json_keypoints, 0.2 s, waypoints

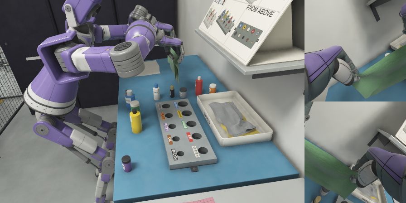R 532 -104 223, 24 0 -97, 97 1 24, 0, tips 17 38 123, 22 50 125, 4 46 125, -13 47 122. L 530 77 242, 24 1 -97, -97 -1 -24, 0, tips 14 -38 124, 17 -51 125, 4 -49 124, -12 -47 122. Base. Camera 338 -1059 597, 5 85 -52, 99 -11 -8
{"right": {"points": [502.8, -104.0, 339.2, 521.9, -104.4, 220.3, 541.3, -104.2, 225.1], "thumb": [16.9, 38.3, 122.9], "index": [21.9, 50.5, 125.0], "middle": [4.4, 45.9, 125.1], "ring": [-12.8, 47.2, 121.7]}, "left": {"points": [501.2, 76.0, 358.2, 520.7, 76.6, 239.4, 540.1, 76.7, 244.3], "thumb": [13.5, -37.6, 123.7], "index": [17.0, -50.9, 125.3], "middle": [4.4, -49.1, 124.3], "ring": [-12.3, -47.2, 121.9]}, "base": [0.0, 0.0, 0.000]}

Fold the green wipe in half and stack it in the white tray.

{"right": {"points": [502.8, -103.6, 339.3, 521.8, -104.0, 220.4, 541.2, -103.9, 225.2], "thumb": [17.0, 54.7, 116.5], "index": [20.0, 38.7, 119.8], "middle": [4.9, 40.7, 122.0]}, "left": {"points": [501.1, 76.3, 358.3, 520.4, 76.9, 239.4, 540.4, 77.0, 244.4], "thumb": [17.9, -58.1, 115.2], "index": [19.1, -36.6, 119.2], "middle": [4.8, -43.4, 121.4], "ring": [-12.3, -47.1, 121.9]}, "base": [0.9, -35.2, 0.002]}
